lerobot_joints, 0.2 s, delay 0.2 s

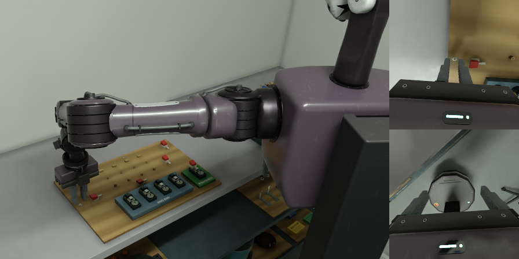R joints -4 2 -29 115 -1 -110 29, 370 -58 41, 0 0 -100, 0 -100 0, 110. L joints 76 101 -102 92 -64 2 -68, 280 594 40, 0 -1 -100, 52 -85 1, 17. Torso joints 745. Base. Camera -682 472 888, 83 -17 -53, -15 -99 8
{"right_j1.pos": -4.2, "right_j2.pos": 2.0, "right_j3.pos": -28.5, "right_j4.pos": 115.0, "right_j5.pos": -0.6, "right_j6.pos": -110.3, "right_j7.pos": 29.2, "right_grip.pos": 100, "left_j1.pos": 75.6, "left_j2.pos": 101.5, "left_j3.pos": -102.1, "left_j4.pos": 91.7, "left_j5.pos": -63.6, "left_j6.pos": 2.3, "left_j7.pos": -68.0, "left_grip.pos": 15, "t1.pos": 744.6, "forward.pos": 0.0, "left.pos": 0.0, "turn_left.pos": 0.0}

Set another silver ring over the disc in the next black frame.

{"right_j1.pos": -4.2, "right_j2.pos": 2.0, "right_j3.pos": -28.6, "right_j4.pos": 115.0, "right_j5.pos": -0.6, "right_j6.pos": -110.2, "right_j7.pos": 29.2, "right_grip.pos": 100, "left_j1.pos": 74.9, "left_j2.pos": 100.8, "left_j3.pos": -102.9, "left_j4.pos": 91.2, "left_j5.pos": -62.0, "left_j6.pos": 2.2, "left_j7.pos": -67.7, "left_grip.pos": 15, "t1.pos": 744.6, "forward.pos": 0.0, "left.pos": 0.0, "turn_left.pos": 0.0}
